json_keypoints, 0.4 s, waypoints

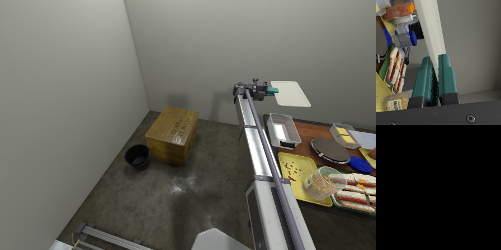R 842 111 305, 24 -97 8, -3 7 100, 6. Base. Head 28 44. Camera 27 209 706, 63 34 -69, 47 -88 0
{"arm": {"points": [813.3, 226.9, 295.8, 842.7, 109.9, 292.1, 842.0, 111.7, 317.9]}, "base": [0.0, 0.0, 0.000], "head": [0.490, 0.768]}

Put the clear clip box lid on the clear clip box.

{"arm": {"points": [813.4, 227.0, 199.0, 842.7, 110.2, 196.1, 842.2, 111.3, 216.0]}, "base": [0.1, -0.2, 0.000]}
